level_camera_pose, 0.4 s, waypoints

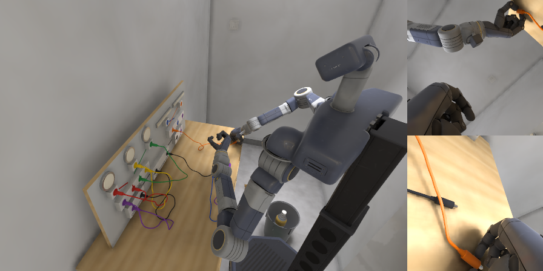R 233 881 1119, 10 99 9, -67 0 75, 7, tips 17 32 106, 18 63 108, 7 43 74, -10 40 66, -21 39 60. L 67 646 886, -56 -19 81, -82 0 -57, 11, tips 17 -28 106, 17 -66 108, 6 -43 74, -10 -40 66, -22 -39 60. Base. Camera 878, 1 59 80, 100 -2 0
R558720530510599509433500575007t500500500i500500500m500500500r500500500l500500500 L517662472444481581418500443011t500500500i500500500m500500500r500500500l500500500 B500500500

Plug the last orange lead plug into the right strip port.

R558721530510599509433500575001t500502500i500492500 Lr500500499l500500499
